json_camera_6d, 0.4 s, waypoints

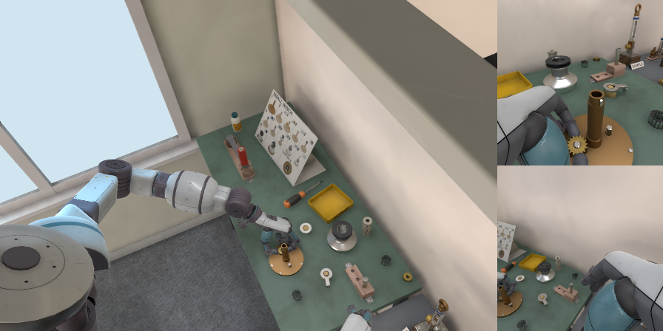R 215 411 1088, -16 30 94, 77 -56 31, 119, tips 21 -14 152, 30 130 154, 6 130 155. L 124 315 1582, 20 91 35, -98 21 1, 14, tips 24 -34 133, 26 -80 135, 9 -56 79. Camera 1438, -15 -63 -77
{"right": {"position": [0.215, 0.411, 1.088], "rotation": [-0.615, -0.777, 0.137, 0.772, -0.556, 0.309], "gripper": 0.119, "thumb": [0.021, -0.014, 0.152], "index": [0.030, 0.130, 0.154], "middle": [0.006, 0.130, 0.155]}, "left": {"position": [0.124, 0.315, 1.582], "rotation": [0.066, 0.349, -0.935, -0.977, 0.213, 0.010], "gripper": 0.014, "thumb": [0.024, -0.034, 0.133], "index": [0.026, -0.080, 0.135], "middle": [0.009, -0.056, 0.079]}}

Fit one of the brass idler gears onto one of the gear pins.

{"right": {"position": [0.215, 0.411, 1.088], "rotation": [-0.615, -0.776, 0.137, 0.771, -0.557, 0.308], "gripper": 0.119, "thumb": [0.021, -0.014, 0.152], "index": [0.030, 0.130, 0.154], "middle": [0.006, 0.130, 0.155]}, "left": {"position": [0.124, 0.315, 1.582], "rotation": [0.066, 0.349, -0.935, -0.977, 0.214, 0.011], "gripper": 0.011, "thumb": [0.024, -0.035, 0.133], "index": [0.026, -0.078, 0.135], "middle": [0.009, -0.056, 0.079]}}
